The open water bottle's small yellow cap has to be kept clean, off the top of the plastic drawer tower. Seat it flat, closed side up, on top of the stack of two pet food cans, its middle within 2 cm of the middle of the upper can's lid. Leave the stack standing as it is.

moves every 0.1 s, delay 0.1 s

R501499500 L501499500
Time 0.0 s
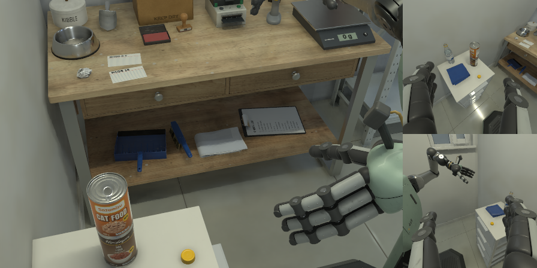C543 R548599451490519402400500510126t500425645i523574647m500574647r477574647e611635551 L539612341421555529539508592126t500576645i523426647m500426647r477426647e629609268

Li500498499r500498499
Li500490495r500490495
Li500486493r500486493
L502499500i500480489r500480489
Li500484491r500484491
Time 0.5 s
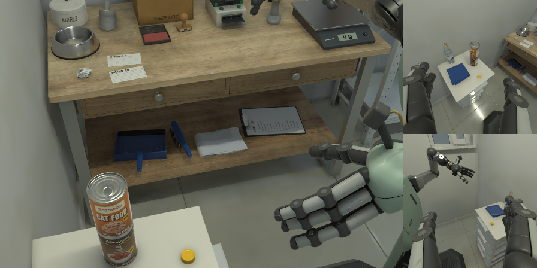C543 R548599451490519402400500510126t500425645i523574647m500574647r477574647e611635551 L539612341421555529539508592126t500576645i523416642m500426647r477416642e629609268

Li500487491r500487491
Li500491492r500491492
hold
hold
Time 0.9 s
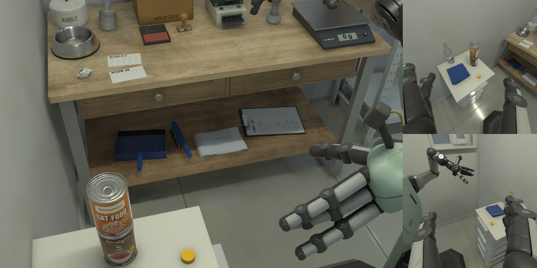C543 R548599451490519402400500510126t500425645i523574647m500574647r477574647e611635551 L539612341421555529539508592126t500576645i523401632m500426647r477401632e629609268

L498504501t500496500m500504500
L494511502501499499500t500493500m500508500e499500500
Re500500500 L488518503501497498500t500490500m500510500e496496501
L484525505501496497500t500489500m500510500e491496502
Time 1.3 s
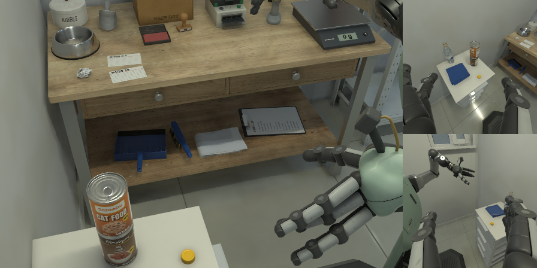C543 R548599451490519402400500510126t500425645i523574647m500574647r477574647e611635551 L537615341422555528538507592122t500571645i523398629m500432647r477398629e628609268

L481531507501495497500t500490500m500510500e482506503
R501499500 L478534508501495497500t500492500m500511500
L477539508501494496500t500494500m500511500
L477538509501494496500t500494500m500511500
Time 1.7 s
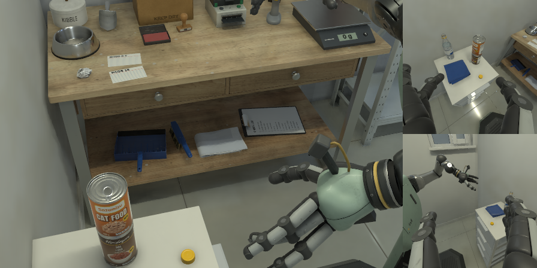C543 R548599451490519402400500510126t500425645i523574647m500574647r477574647e611635551 L527630344423559524532503595098t500560646i523398629m500444647r477398629e621611269

L478539510501494496500t500494499m500511500
L480538511501494496500t500493499m500511500
L481538512500493497500t500492499m500511500
L482539513500493497500t500492500m500505500
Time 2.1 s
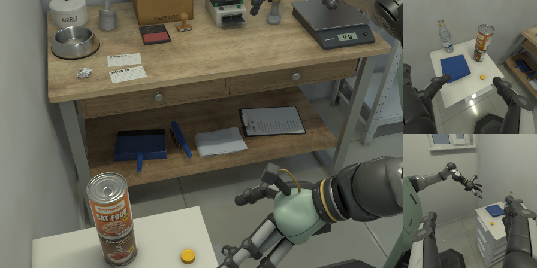C543 R548599451490520402400500510126t500425645i523574647m500574647r477574647e611635551 L517648349425564518523500597079t500553645i523398629m500457647r477398629e608618275

L483539515500493496500t500491500m500505500
L485540516499493496500t500491500
L486540519499493496500t500491500
L488539521499492496500t500499500i500500501m500506499r500500501e470507524
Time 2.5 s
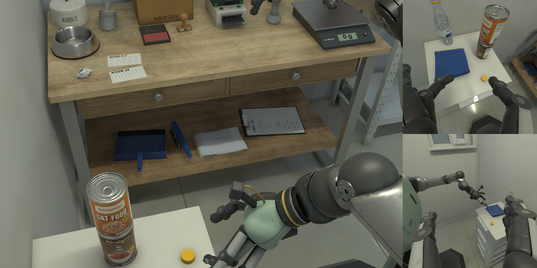C543 R548599451490520402400500510126t500425645i523574647m500574647r477574647e611635551 L509666355428569509513500599065t500545645i523398629m500462647r477398629e596626283

L491538523499492497500t500491499i500502502m500518496r500502502e470501527
L493537525499492497500t500498500i500500501m500499500r500500501
L495535526499492497500t500496499m500500501e471507534
L497533525499493497500t500499500m500490502e473501534
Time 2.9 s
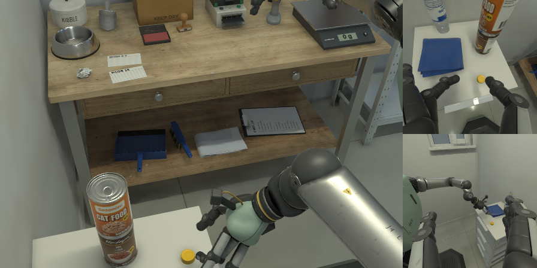C543 R548599451490519402400500510126t500425645i523574647m500574647r477574647e611636551 L505683366431573500501501600051t500539645i523398630m500471646r477398630e583630295

L499527522499495498500
L501522519
L502517515
L501512510
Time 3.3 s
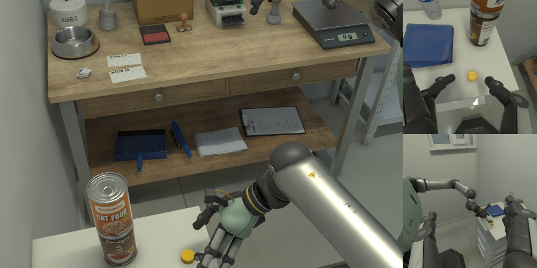C543 R547599451490519402400500510126t500425645i523574647m500574647r477574647e611636551 L504695375433574495495502600057t500538645i523398629m500464647r477398629e574633308

L501507506
hold
hold
hold
hold
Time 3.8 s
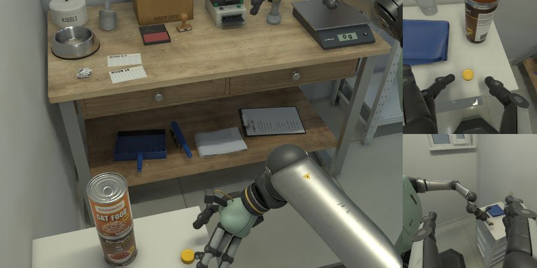C543 R548599451490519402400500510126t500425645i523574647m500574647r477574647e611636551 L504698378433574495495502600057t500538645i523398629m500463647r477398629e573635310

hold
L502498499
hold
L502498499
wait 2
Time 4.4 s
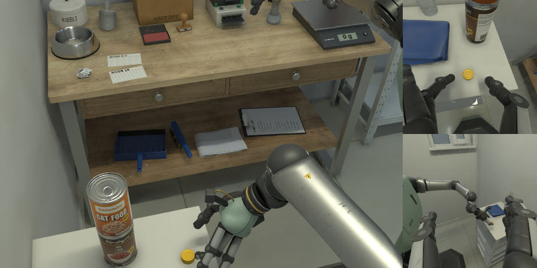C543 R548599451490519402400500510126t500425645i523574647m500574647r477574647e611636551 L504697378433574495495502600057t500538645i523398629m500463647r477398629e573635310

L501500499m500501500
L497504498t500496500m500504500
L492510496t500495500m500505500
L491516495m500505500
L492521496t500495500m500505500
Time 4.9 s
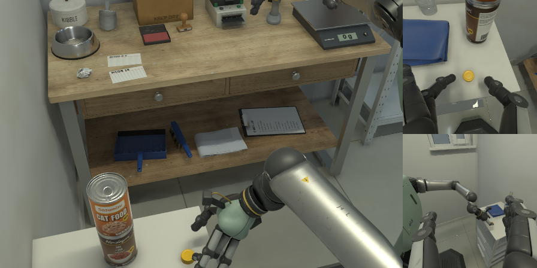C543 R548599451490519402400500510126t500425645i523574647m500574647r477574647e611636551 L502700377433574495495502600053t500536645i523398629m500466647r477398629e574635310

L495519497m500506499
L499515499t500490498i500503503m500515496r500503503
L501510499t500498500i500500499m500501500r500500499
L501505500i500500499m500497501r500500499
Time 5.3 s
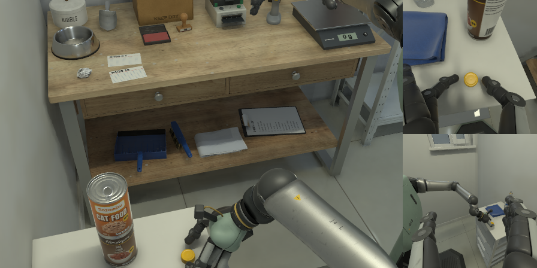C543 R548599451490519402400500510126t500425645i523574647m500574647r477574647e611636551 L499708376433574495495502600040t500531645i523398630m500473646r477398630e575638309

L501502499i500498498r500498498
hold
Li500499500r500499500
Lt500501500
